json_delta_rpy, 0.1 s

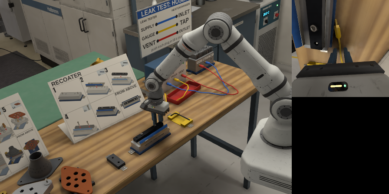R 586 115 12, 0 1 -100, 100 -2 0, 21. Base. Camera -94 1151 920, 49 -70 -52, -84 -53 -9

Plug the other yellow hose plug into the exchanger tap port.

{"arm": {"grip": 0.00}}
